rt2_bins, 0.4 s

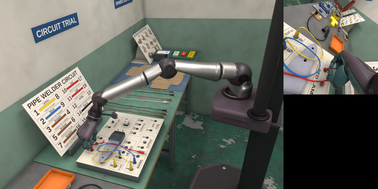R 610 522 844, 12 1 -99, -3 100 1, 0, tips 17 36 105, 19 53 108, 7 45 63, -10 43 56, -22 41 51. Base. Camera -59 1083 1591, 46 -73 -50, -86 -50 -7

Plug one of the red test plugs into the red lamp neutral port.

0 128 128 131 128 128 128 229 126 112 135 125 148 134 128 126 136 128 127 134 129 126 134 128 128 128
